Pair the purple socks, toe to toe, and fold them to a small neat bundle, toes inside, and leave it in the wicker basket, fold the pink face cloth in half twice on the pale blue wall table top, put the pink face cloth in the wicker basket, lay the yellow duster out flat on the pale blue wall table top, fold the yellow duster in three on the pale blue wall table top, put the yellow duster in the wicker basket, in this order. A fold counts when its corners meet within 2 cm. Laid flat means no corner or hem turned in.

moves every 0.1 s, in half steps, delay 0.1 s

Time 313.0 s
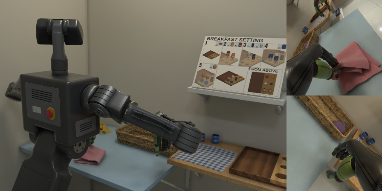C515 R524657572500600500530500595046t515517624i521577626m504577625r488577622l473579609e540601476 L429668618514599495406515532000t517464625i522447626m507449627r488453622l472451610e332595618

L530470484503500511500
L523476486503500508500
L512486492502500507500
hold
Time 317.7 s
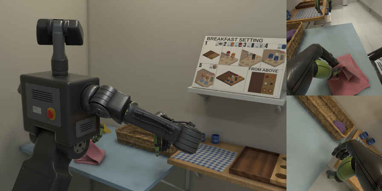C515 R524657572500600500530500595046t515517624i521577626m504577625r488577622l473579609e541601476 L434663616485588455405500532000t517464625i522447626m507449627r488453622l472451610e350600626

L530482497529500492500
L535478494535500491500
L541480494536500493500
L549484493535500497500
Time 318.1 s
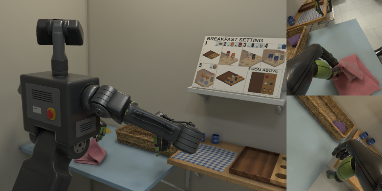C515 R524657572500600500530500595046t515517624i521577626m504577625r488577622l473579609e541601476 L440660617490596473405499532000t517464625i522447626m507449627r488453622l472451610e350597627

L556490492533498500500
L560496490529498504500
L560504490522498509500
L561514493516496512500
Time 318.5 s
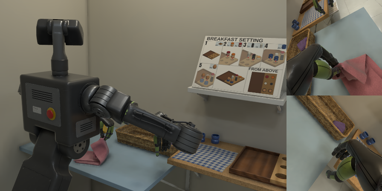C515 R524658572500600500530500595046t515517624i521577626m504577625r488577622l473579609e541601476 L454659616490599499405491530000t517464625i522448626m507449627r488453622l472451610e364596631

L555520493510496512500e582504508
L552520493505496513500
L537516495503496508500
L514506497
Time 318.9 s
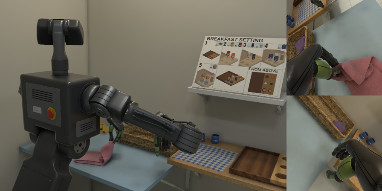C515 R524657572500600500530500595046t515517624i521577626m504577625r488577622l473579609e541601476 L465663615481598505405481526000t517464625i522448626m507449627r488453622l472451610e377597632

hold
hold
hold
hold
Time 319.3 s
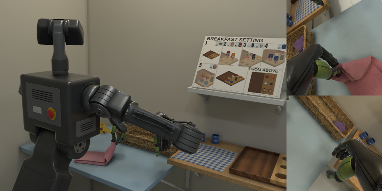C515 R524657572500600500530500595046t515517624i521577626m504577625r488577622l473579609e541601476 L467664615480598506405479525000t517464625i522448626m507449627r488453622l472451610e380597632

hold
hold
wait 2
L511512497500498503500
L525528496
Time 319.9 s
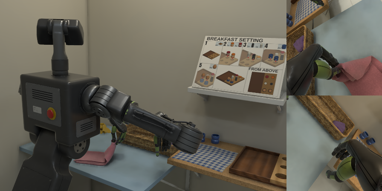C515 R524657572500600500530500595046t515517624i521577626m504577625r488577622l473579609e541601476 L468665614479598506405479525000t517464625i522448626m507449627r488453622l472451610e382598631

L531534496500498506500
L532536494
L531538493502498504500
L525540493503496506500
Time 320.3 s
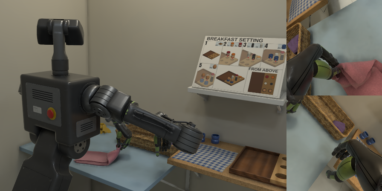C515 R525658572500600500530500595046t515517624i521577626m504577625r488577622l473579609e541601476 L475672613476597505406476524000t517464626i522448626m507449627r488453622l472451610e389601629

L521536495
L517528496501498501500
L508514497
L501502499
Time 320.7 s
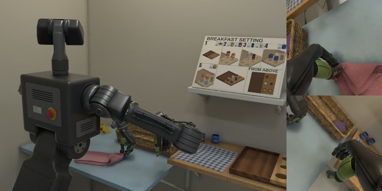C515 R524658572500600500530500595046t515517624i521577626m504577625r488577622l473579609e541601476 L479680612473596506406473521000t517464626i522448626m507449627r488453622l472451610e396605626

L497498500500500500500
hold
hold
Rt500505500i500495500m500495500r500495500l500496500 L501496499l500499500
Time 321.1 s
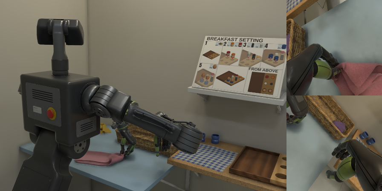C515 R524658572500600500530500595046t515517624i521577626m504577625r488577622l473579609e541601476 L479680612473596506406472521000t517464626i522448626m507449627r488453622l472451610e397606626

L504496498t501473488i498511495m497506496r499494500l499495500
Rt500505500i500494500m500495500r500495500 L504494498t499496497i499494499m497492499r499485501l498485501
Rt500504500i500496500m500496500r500497500l500496500 L503494500t498513499i500483500m498478501r499474501l500478500
Rt500506499i500496499m500499500 L503490500t499517499i501483500m499483499r500481500l501483500
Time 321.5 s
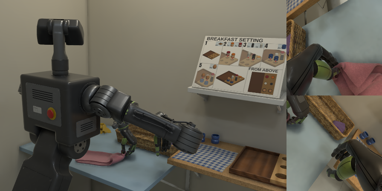C515 R524658572500600500530500595035t515522624i521571626m504572625r488572622l473575609e541601476 L481679612473596506406472521004t516463624i520444626m504445626r487443623l470442610e398606625

Rt500502500i500499500m500498500 L504482498t499517500i500484499m500486498r501490499
Rt500507499i500496499m500498500 L503464497t500507500i500494499m500495498r501497499l501495499e506478508
R493498502501500499500t500499500i500501500m500501500 L497450497t500501500i500498500m500498500l501496499
R478502512504500498500i500501500m500500501 L467454500500498497500
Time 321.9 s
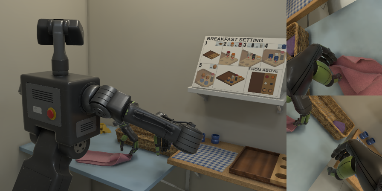C515 R524658572500600500530500595026t515528624i521567625m504569625r488570622l473572609e540601476 L482672612473596506406473521037t515480624i521427625m504428625r487428622l472427609e398602627

R461506524507498498500 L434468504500498494500t500499500
R451508533508498497500m500499500e493534534 L411482508497496492500t500499500i500501500
R445508536508498497500 L400492509497496492500
R445508536510496498500 L397496509498496490500
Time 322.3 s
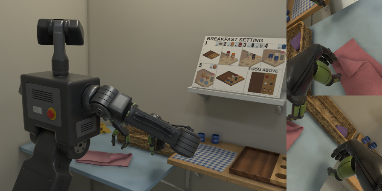C515 R516659578502600505529495595030t515524624i521569625m504569626r488570622l473572609e539606481 L467668613478597505405477519036t515479624i521428625m504428625r487428622l473425609e384600631

R445510536510496498500 L396496508498494490500
R441510541510496498500 L398498507498496493500
R431512546510496498500 L403500506498496493500
R422514550508494497500 L417504505e417480478
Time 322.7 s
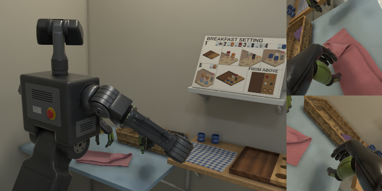C515 R502662589503599513526486596030t515524624i521569625m504569625r488570622l473572609e534620493 L443668616485599503402485516035t515478624i521428625m504428625r487428622l473425609e353597628

R417512552508494497500 L432506506498498496500e437480480
R419512553507494498500e457542571 L446506505
R419512553506494500500e452536570 L452508502499500499500
R419512553507494498500e448534566 L455508499
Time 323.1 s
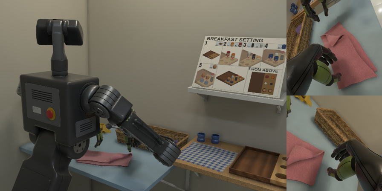C515 R486665601504598518521482596030t515524624i521569625m504569625r488570622l473572609e527628505 L431669618488599502402487515035t515478624i521428625m504428625r487428622l473425609e343594625

R416512551507492498500e443530562 L455508499
R417512552506492500500e442526561 L456508501500500497500
R422512550506494500500e442520555 L458510502
R437520540506496500500e449516541 L465520500
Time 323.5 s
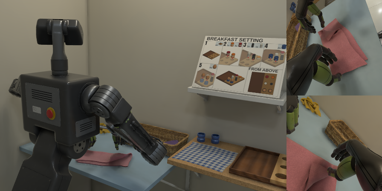C515 R466669615504597522516478596030t515524624i521569625m504569625r488570622l473572609e511635523 L420672619489599502402489516035t515478624i521428625m504428625r487428622l473425609e332591619

R454528526506496500500e463514523 L475530501
R479532511 L487534499
R496528502 L499530499
R501514499 L503518497
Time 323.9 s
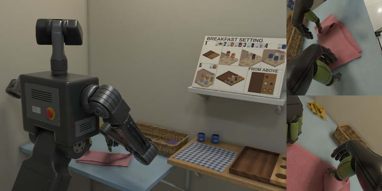C515 R460675619504597524514476596030t515524624i521569625m504569625r488570622l473572609e506637526 L416679619489599501402489516035t515478624i521428625m504428625r487428622l473425609e331592618

R500502497
L500498497
hold
hold
hold
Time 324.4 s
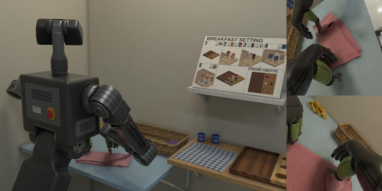C515 R460676619504597524514475596030t515524624i521569625m504569625r488570622l473572609e505638525 L416680619489599501402489516035t515478624i521428625m504428625r487428622l473425609e332593619

R503498497 L503496497
hold
R503498497 L503496497
hold
hold
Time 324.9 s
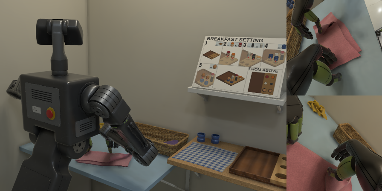C515 R460676619504597524514475596030t515524624i521569625m504569625r488570622l473572609e506638525 L417680619489599501402489516035t515478624i521428625m504428625r487428622l473425609e332593619

hold
L500502497501500499500
L501508496
L501512496
L501510496
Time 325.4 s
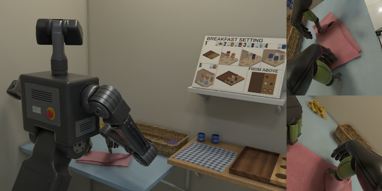C515 R460676619504597524514475596030t515524624i521569625m504569625r488570622l473572609e506638525 L417681619490599502402490516035t515478624i521428625m504428625r487428622l473425609e332593619

L500508497
L500506497
L499504499500498500500i500499500
L499502499
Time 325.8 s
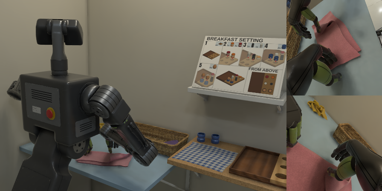C515 R460676619504597524514475596030t515524624i521569625m504569625r488570622l473572609e506638525 L417683619491600502402490515034t515478624i521430625m504429625r487428622l473425609e333594619

Li500498501m500498501
hold
Li500497501
L499504499m500498501
hold
Lm500497501
hold
Li500496500
hold
R504504496
R511516491
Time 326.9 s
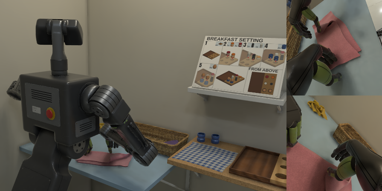C515 R460677619504597525514475596030t515524624i521569625m504569625r488570622l473572609e506638525 L417683619491600502402491515035t515478624i521429625m504429625r487428622l473425609e333594619

R512520490 Lm499497501
R509516490499500501500
R507510493 Li500496501
R503504497 Lm500496501
